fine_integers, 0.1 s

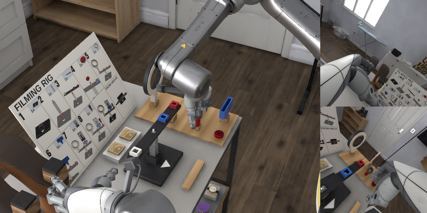R 503 -86 165, -5 6 -100, 8 -100 -6, 42, tips 14 21 134, 25 80 136, 7 80 135, -11 44 71. L 617 348 330, 45 -78 -43, -83 -54 12, 104, tips 9 10 133, 25 -112 135, 6 -113 135, -11 -113 131. Base. Camera 249 893 1072, 26 -71 -65, -94 -34 0
50272,-8588,16520,-30803,-1251,699,4199,1377,2147,13435,2546,7956,13576,720,7977,13524,-1073,4361,7114,61749,34771,33018,20132,-9907,11749,10370,877,992,13309,2490,-11245,13485,648,-11258,13531,-1138,-11322,13129,0,0,0

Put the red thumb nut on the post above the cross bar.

49560,-9222,16259,-30707,-3544,608,4180,1368,2100,13422,2548,7948,13578,723,7970,13527,-1071,4361,7124,61742,34812,33000,20131,-9920,11751,10370,877,986,13311,2493,-11248,13484,648,-11251,13532,-1139,-11321,13130,-9,-10,-4
